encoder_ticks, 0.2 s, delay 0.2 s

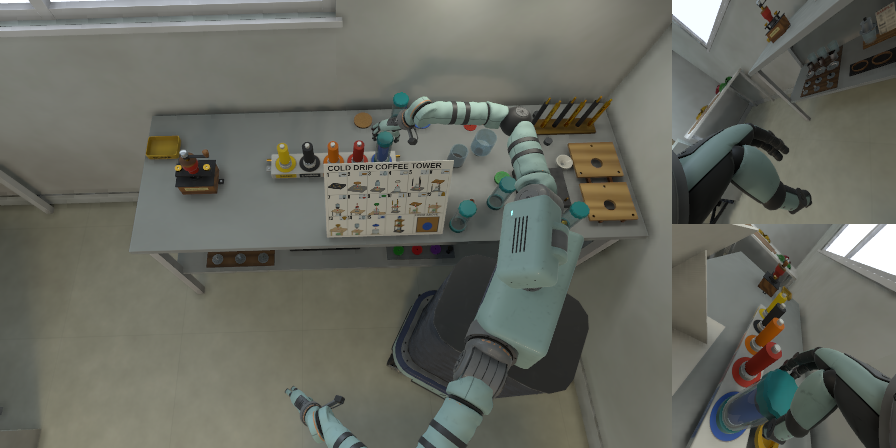R joints 52 77 -36 97 89 -71 46, 579 -363 176, 0 0 -100, 99 12 0, 57, tips 4 6 104, 22 75 105, 3 76 105. L joints 9 89 -32 98 81 -23 18, 434 492 -3, -1 0 -100, -99 13 1, 51, tips 13 -8 105, 18 -71 106, 4 -71 105. Torso joints 206. Base. Camera 317 466 1419, 19 -35 -92, -88 -47 -1
2638,2926,1643,3157,3061,1236,2567,57,4,6,104,22,75,105,3,76,105,2145,3064,1681,3160,2970,1782,2249,51,13,-8,105,18,-71,106,4,-71,105,206,0,0,2048

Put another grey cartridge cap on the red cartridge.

2658,2960,1652,3160,3098,1204,2591,53,12,8,105,18,72,106,4,72,106,2145,3064,1681,3161,2969,1782,2251,51,13,-8,105,18,-72,106,4,-71,105,206,0,0,2048
